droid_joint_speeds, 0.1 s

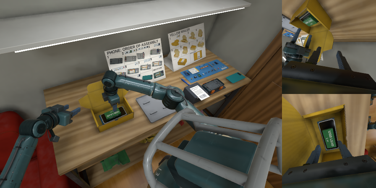R joints 96 -6 -84 46 89 -96 -38, 559 49 113, 4 1 -100, -100 -1 -4, 56. L joints 87 68 -75 101 104 -47 -13, 565 243 195, 59 -59 -55, 69 73 -4, 52. Torso joints 254. Base. Camera 64 186 792, 55 -36 -75, -48 -87 6

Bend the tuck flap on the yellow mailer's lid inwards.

[0.48, 0.38, -0.10, 0.86, -0.36, 0.37, 0.45, 0.48, -0.01, 0.01, 0.00, -0.01, 0.02, 0.01, -0.02, 0.53, 0.001, 0.000, 0.000, 0.00]
